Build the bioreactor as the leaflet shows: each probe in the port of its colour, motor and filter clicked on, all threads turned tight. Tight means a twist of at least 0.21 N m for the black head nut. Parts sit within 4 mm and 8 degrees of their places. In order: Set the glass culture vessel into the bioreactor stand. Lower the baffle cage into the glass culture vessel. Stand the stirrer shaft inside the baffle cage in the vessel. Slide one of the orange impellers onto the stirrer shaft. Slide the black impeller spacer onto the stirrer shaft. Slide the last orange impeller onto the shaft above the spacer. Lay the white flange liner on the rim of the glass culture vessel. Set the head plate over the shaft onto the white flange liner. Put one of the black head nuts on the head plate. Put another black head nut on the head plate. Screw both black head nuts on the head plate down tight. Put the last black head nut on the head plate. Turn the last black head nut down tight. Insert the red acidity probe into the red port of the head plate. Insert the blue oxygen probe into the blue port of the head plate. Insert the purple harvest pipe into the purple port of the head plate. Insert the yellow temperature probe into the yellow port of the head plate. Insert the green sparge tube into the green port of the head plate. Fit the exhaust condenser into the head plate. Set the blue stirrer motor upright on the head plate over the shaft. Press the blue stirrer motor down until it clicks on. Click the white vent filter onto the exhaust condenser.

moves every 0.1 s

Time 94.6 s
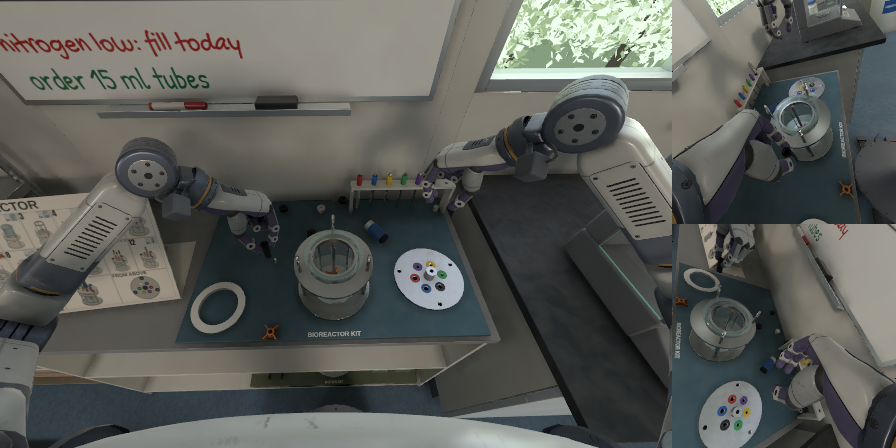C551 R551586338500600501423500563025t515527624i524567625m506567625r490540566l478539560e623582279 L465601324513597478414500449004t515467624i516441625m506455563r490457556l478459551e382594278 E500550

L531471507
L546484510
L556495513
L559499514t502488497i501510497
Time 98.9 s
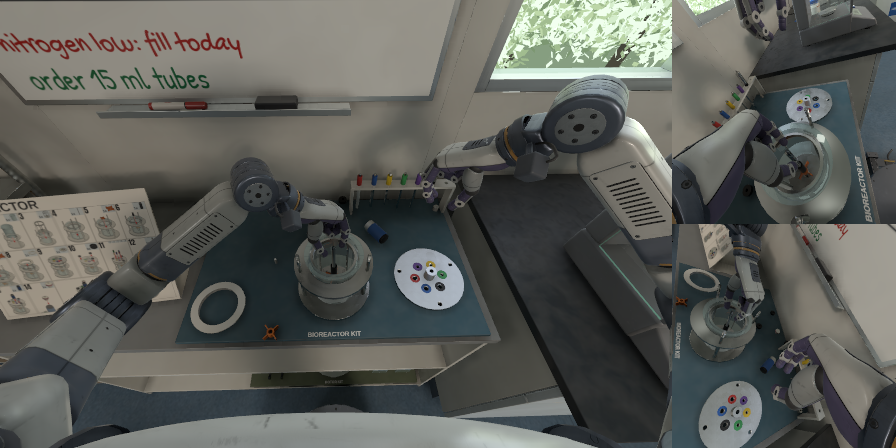C551 R551586338500600501423500563025t515527624i524567625m506567625r490540566l478539560e623582279 L498616330516597480414503449016t515475624i515432626m507456574r490460566l478461559e405604291 E500550

L499471498t500504500i500496500
L493468486500504500500
L485475473500507500500t500503500
L477495460499511500500
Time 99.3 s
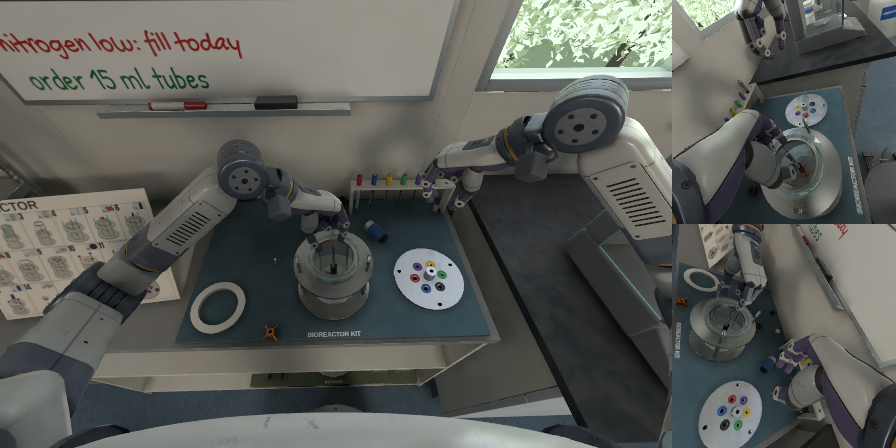C551 R551587338500600501423500563025t515527624i524567625m506567625r490540566l478539560e623582279 L497606327515597479413503451021t515478624i515428626m507456574r490460566l478461559e403600293 E500550

L473513455499513501500
L469527454499515501500e469509462
L467530459499515501500
L462532465499516501500
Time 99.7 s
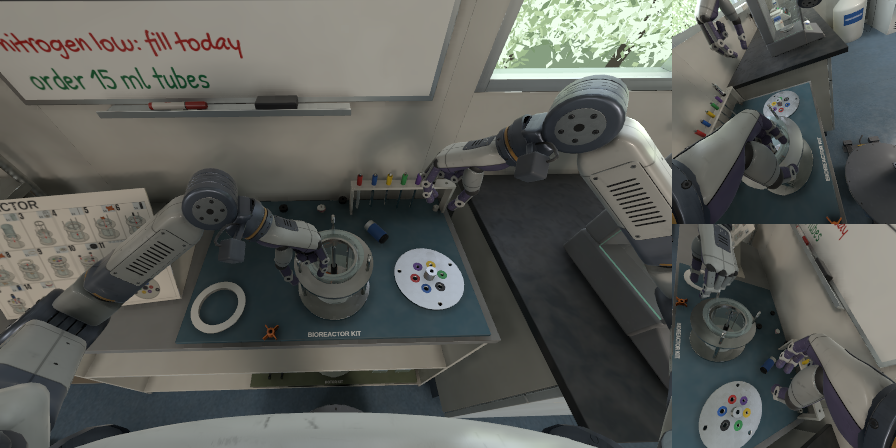C551 R551586338500600501423500563025t515527624i524567625m506567625r490540566l478539560e623582279 L486611311510597477406502467022t515479624i515428626m507456574r490460566l478461559e391602280 E500550

L458533472499517501500
L455535481500518501500
L455537489500517501500
L465537495500513501500
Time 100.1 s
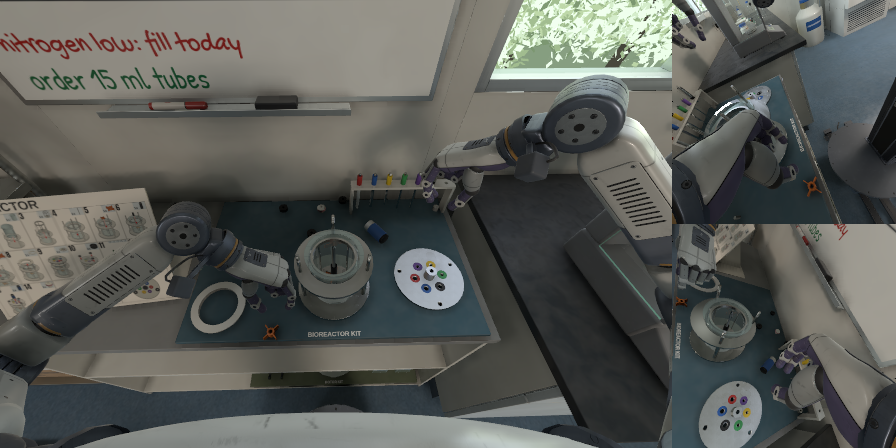C550 R551586338500600501423500563025t515527624i524567625m506567625r490540566l478539560e623582279 L468626300503597475400501491022t515479624i515428626m507456574r490460566l478461559e379599265 E500550

L476537498499509501500
L489537499
L496538500500502501500
L500536500
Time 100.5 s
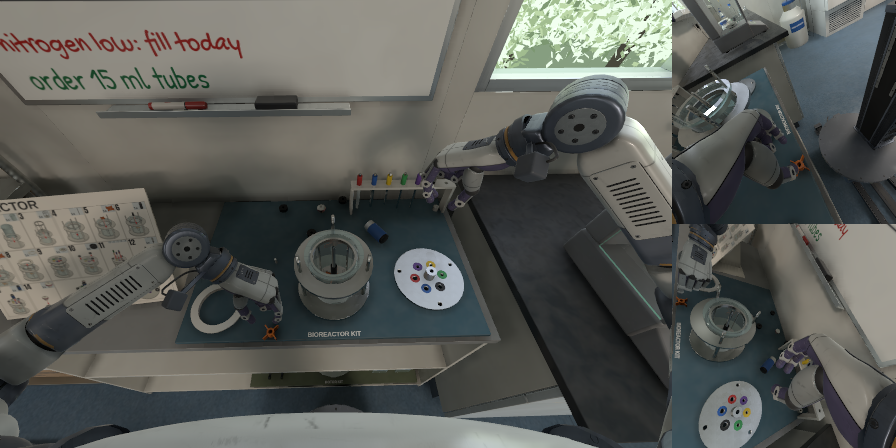C551 R551586338500600501423500563025t515527624i524567625m506567625r490540566l478539560e623582279 L461640299500597474400500499022t515479624i515428626m507456574r490460566l478461559e377600260 E500550

L500532500
L500520500
L500509500
hold
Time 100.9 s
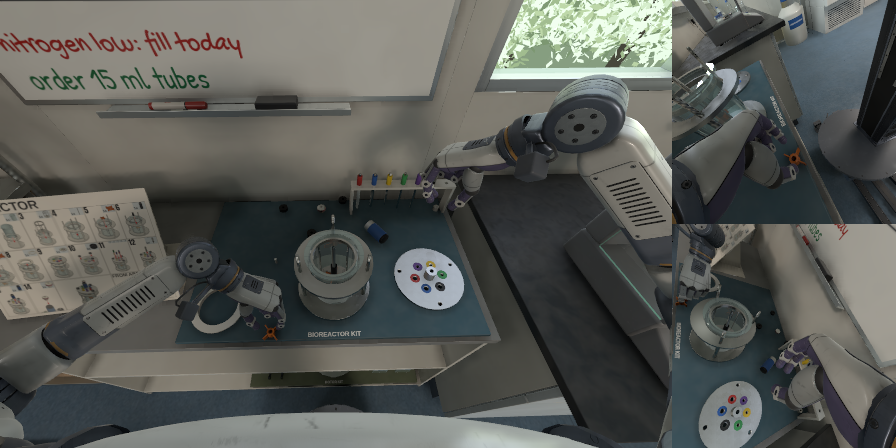C551 R551586338500600501423500563025t515527624i524567625m506567625r490540566l478539560e623582279 L461649300500597474400500500022t515479624i515428626m507456574r490460566l478461559e379602258 E500550

hold
L500499500
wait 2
L500499501
hold
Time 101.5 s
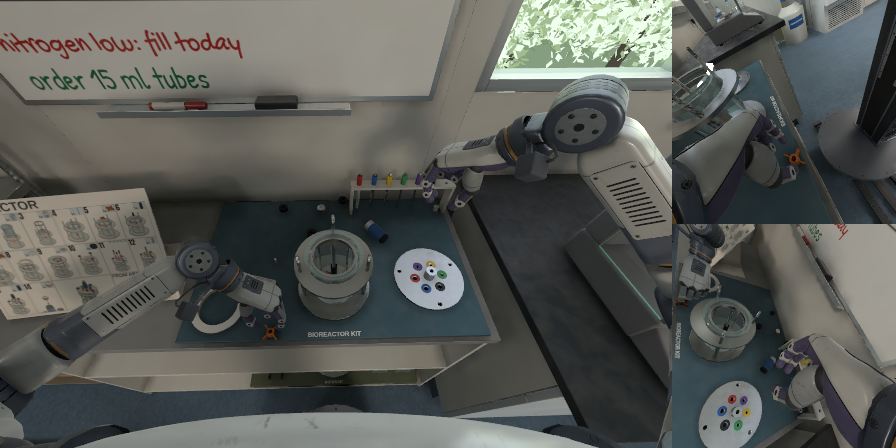C551 R551586338500600501423500563025t515527624i524567625m506567625r490540566l478539560e623582279 L461649299500597474400500500022t515479624i515428626m507456574r490460566l478461559e379602258 E500550

L500499500
hold
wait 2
L500509500
L500518499
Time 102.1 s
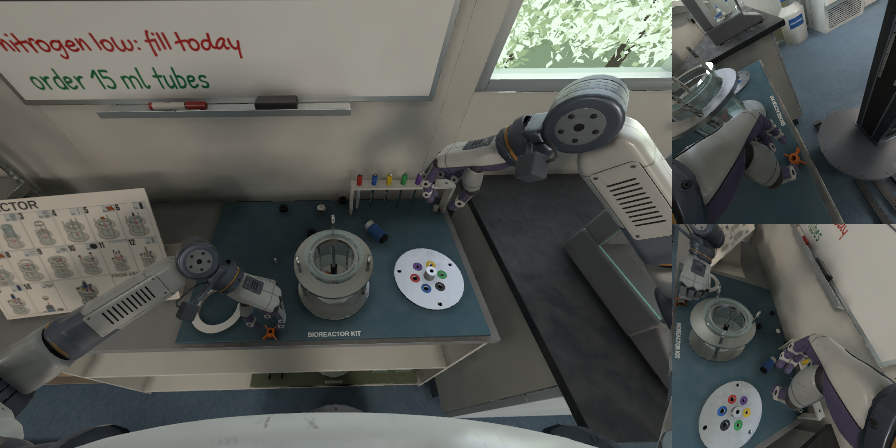C551 R551586338500600501423500563025t515527624i524567625m506567625r490540566l478539560e623582279 L461650300500597474400500499022t515479624i515428626m507456574r490460566l478461559e379602258 E500550

L500525499
L499523500
L500515500
hold
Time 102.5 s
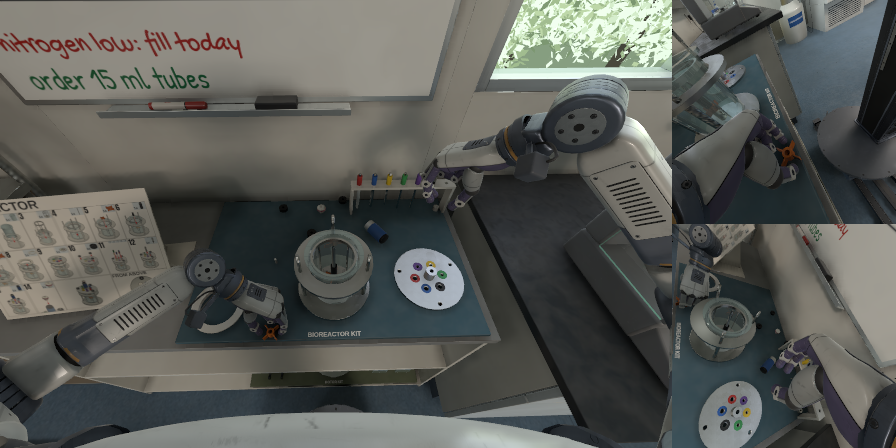C551 R551586338500600501423500563025t515527624i524567625m506567625r490540566l478539560e623582279 L461657299500597474400500499022t515479624i515428626m507456574r490460566l478461559e380605257 E500550

hold
Lt500494500i500506500
hold
Li500506500
